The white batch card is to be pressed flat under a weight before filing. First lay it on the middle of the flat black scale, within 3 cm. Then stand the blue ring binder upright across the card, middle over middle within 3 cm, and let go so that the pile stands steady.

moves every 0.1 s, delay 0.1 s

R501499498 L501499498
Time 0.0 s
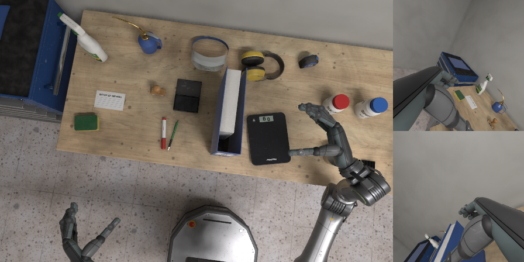C584 R574694272406522526524489596114t518487647i525624648m505625649r485625645l467623622e639767212 L424711210528548583595501468114t518513647i525376648m505376649r485375645l467377622e373731121

R501498499 L501498498
R501495499e499497500 L501495499e500496501
R501491498e499493500 L501491499e500492503
R501486498e500488500 L501486499e499488504
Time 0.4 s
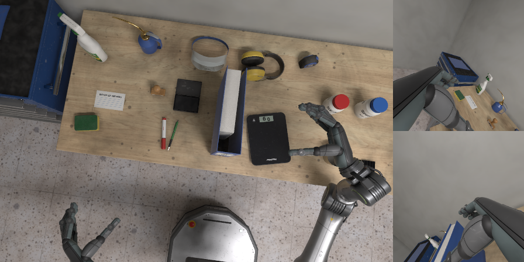C584 R574694272406522526524489596114t518487647i525624648m505625649r485625645l467623622e638767212 L424710210528548583595501468114t518513647i525376648m505376649r485375645l467377622e373731120

R501482498e500484500 L501482498e500483502
R502477498e500479500 L501477498e500478501
R502473498e499475500 L501472498e501473498
R501469499e499471500 L501468498e504467492
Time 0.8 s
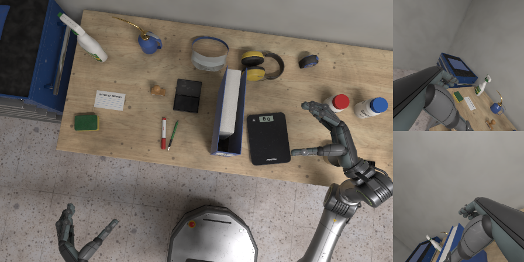C584 R574688272406522526524489596114t518487647i525624648m505625649r485625645l467623622e639762212 L424704210528548583595501468114t518513647i525376648m505376649r485375645l467377622e373726121

R501465499e497467501 L501464499e507463486
R501465499e498468501 L501465499e506464488
R501468498e499470500 L501468498e503468495
R501471498e499473500 L501471498e500472502
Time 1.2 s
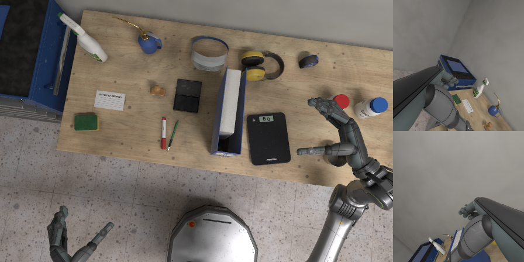C584 R574677272406522526524489596114t518487647i525624648m505625649r485625645l467623622e638751212 L424693210528548583595501468114t518513647i525376648m505376649r485375645l467377622e375714117

R501472499e500474500 L501472499e499473504
R501472499e500474500 L501472499e499473503
R501471498e499473500 L501471498e500472501
R501470498e499473500 L501470498e501471499
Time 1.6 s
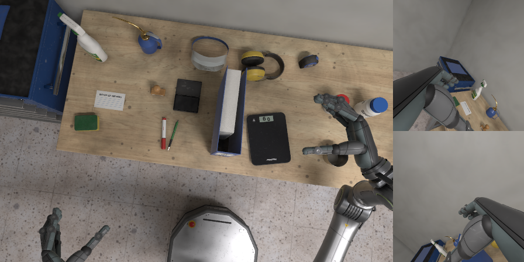C584 R574667272406522526524489596114t518487647i525624648m505625649r485625645l467623622e638742212 L423684211528548583595501468114t518513647i525376648m505376649r485375645l467377622e375705117

R501471498e499473500 L501471498e500472501
R501471498e499473500 L501471498e501471500
R501472498e500474500 L501472499e500472502
R501471498e499473500 L501471499e501471500
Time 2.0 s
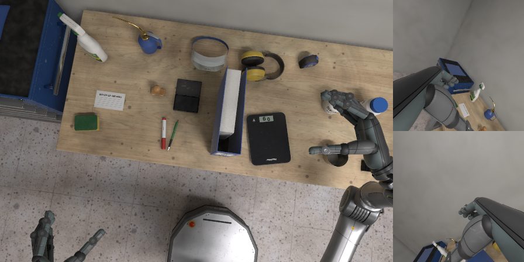C584 R574658272406522526524489596114t518487647i525624648m505625649r485625645l467623622e638732212 L423674210528548583595501468114t518513647i525376648m505376649r485375645l467377622e375696117

R502472498e500474500 L501471498e500472501
R502472498e500474500 L501472498e499473503
R502472499e499474500 L501471498e500472502
R501471499e499473501 L501471499e501471500
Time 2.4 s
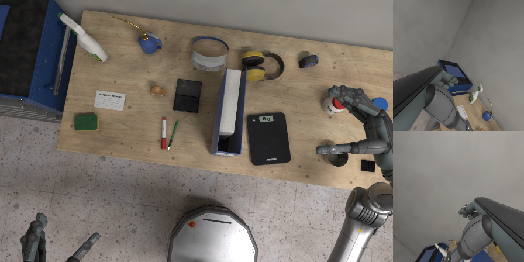C584 R574649272406522526524489596114t518487647i525624648m505625649r485625645l467623622e638723212 L423665210528548583595501468114t518513647i525376648m505376649r485375645l467377622e375686117

R501471499e499473501 L501471499e501471500
R501471498e499473501 L501471498e501471500
R501472498e500474500 L501472498e499474504
R501472498e500474500 L501472498e499473504
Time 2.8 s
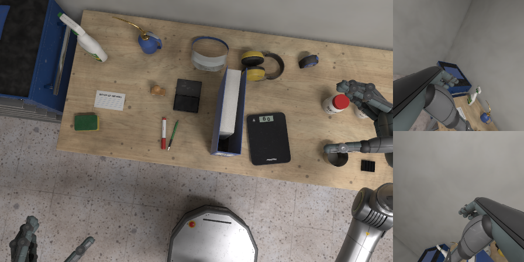C584 R574639272406522526524489596114t518487647i525624648m505625649r485625645l467623622e638714212 L423656211528548583595501468114t518513647i525376648m505376649r485375645l467377622e375677116

R501471498e499473500 L501471498e500472501
R501471498e499473500 L501471498e501471500
R502471498e499473500 L501471498e501471499
R502472498e499474500 L501472498e500473502
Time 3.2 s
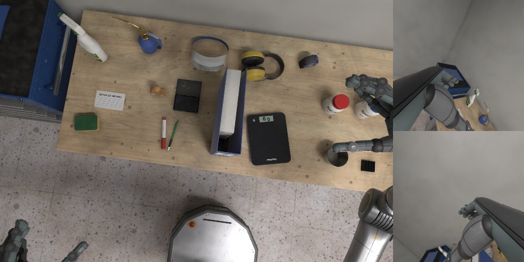C584 R574630272406522526524489596114t518487647i525624648m505625649r485625645l467623622e638704212 L423647211528548583595501468114t518513647i525376648m505376649r485375645l467377622e375668117

R502473498e499475500 L501473498e500473503
R501473498e499475501 L501473499e500473502
R501473498e499475501 L501473499e500473501
R501473498e499475501 L501473498e500473501
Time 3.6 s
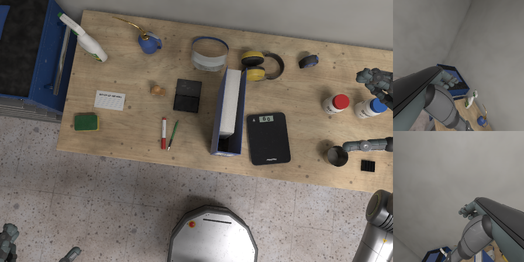C584 R574621272406522526524489596114t518487647i525624648m505625649r485625645l467623622e638696212 L423638211528548583595501468114t518513647i525376648m505376649r485375645l467377622e375659117

R501474498e499476501 L501474498e499474503
R501476498e500478501 L502476498e497478509
R501480498e501482501 L502480498e493482517
R501485499 L501484499e495487514
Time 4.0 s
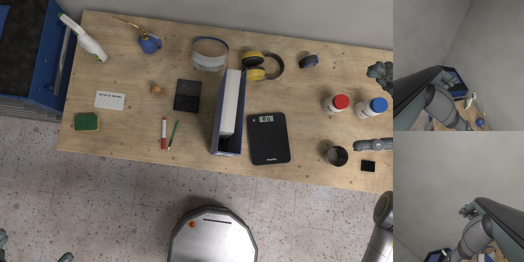C584 R574613272406522526524489596114t518487647i525624648m505625649r485625645l467623622e638687212 L424630210528548583595501468114t518513647i525376648m505376649r485375645l467377622e374651118

R502490499 L501489499e497491508
Le500495502
hold
L501498497
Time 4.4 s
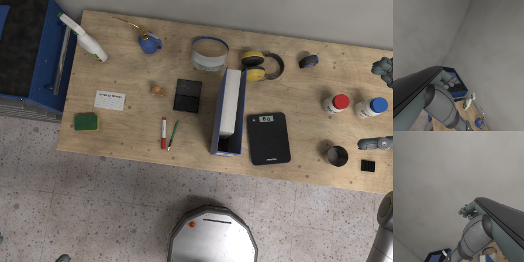C584 R574610272406522526524489596114t518487647i525624648m505625649r485625645l467623622e639683212 L424627211528548583595501468114t518513647i525376648m505376649r485375645l467377622e373647121

R501498498
hold
hold
hold
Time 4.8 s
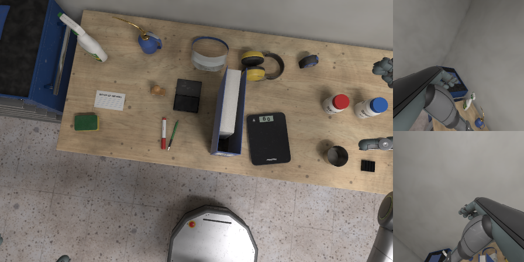C584 R574610272406522526524489596114t518487647i525624648m505625649r485625645l467623622e639683212 L424627211528548583595501468114t518513647i525376648m505376649r485375645l467377622e373647121

Lt511494502i500495498m500498500
Lt547465500i502486494m500486498r500494498l499499499
Lt569429482i504469483m500468492r498479492l496495497
Lt557401457i506462474m500455481r496471487l491486489
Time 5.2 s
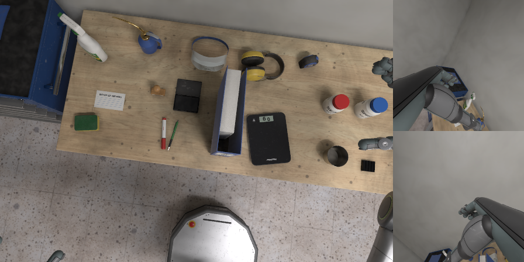C584 R574610272406522526524489596114t518487647i525624648m505625649r485625645l467623622e639683212 L424627211528548583595501468109t548495649i526369646m505367648r485371644l467378623e373647121

Lt507398444i505465471m501462480r495463477l488478481
Lt481431458i503482482m501476482r496479485l489478479
Lt475466480m500488489r498488490l494488487
Lt487489494i501498497r499493492
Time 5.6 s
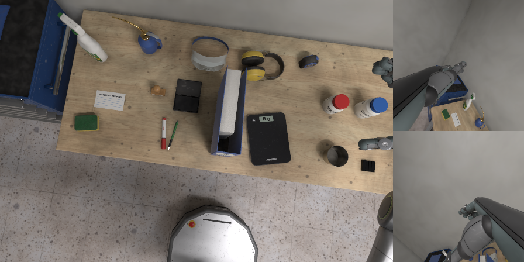C584 R574610272406522526524489596114t518487647i525624648m505625649r485625645l467623622e639683212 L423627211528548583595501468040t576383592i531331617m505321626r480334623l454357605e373647121

Lt493496498l499498497
L501503502500499498500i500499499m500500499
L501508507499497494500t499500500m500500499r500499499l499497496
L501516515497495488500t498499500m500500499
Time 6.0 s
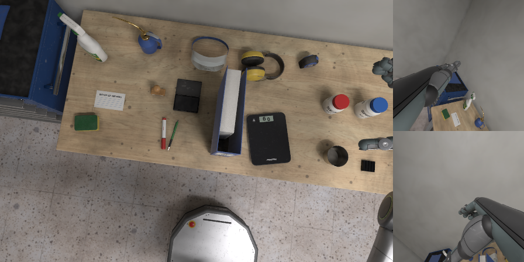C584 R574610272406522526524489596114t518487647i525624648m505625649r485625645l467623622e639683212 L424627211528548583595499469036t568377589i532329615m505318622r479328616l453356605e373647121

L501523522496494484500t498499500
L501526526495492480500t500499499
L501528529494492479500t500500499
L500527529494491478500
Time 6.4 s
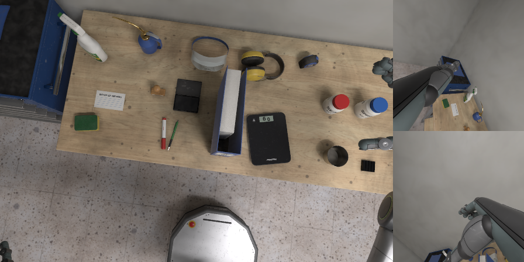C584 R574610272406522526524489596114t518487647i525624648m505625649r485625645l467623622e639683212 L424635219531546583595480476035t566376589i532329615m505318621r479328616l453356605e373647125

L500526528494492478500
L500525527493492478500
L499525527493492478500
L499525527493491478500
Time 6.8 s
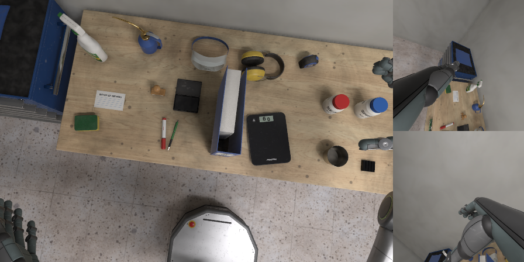C584 R574610272406522526524489596114t518487647i525624648m505625649r485625645l467623622e639683212 L424644229535544583588455487035t566377588i532329615m505318621r479328616l453356605e375643127

L499524527493491478500
L500524526493491478500
L500524526493491478500
L500524526493491478500
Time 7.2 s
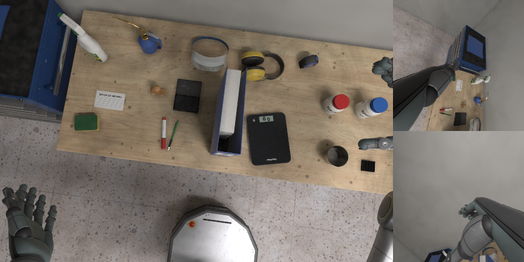C584 R574610272406522526524489596114t518487647i525624648m505625649r485625645l467623622e639683212 L424652239537541583574433500035t566377588i532329615m505318621r479328616l453356605e377639129

L500524526493491478500
L501525525494491478500
L501525525494491478500
L502526524494491478500
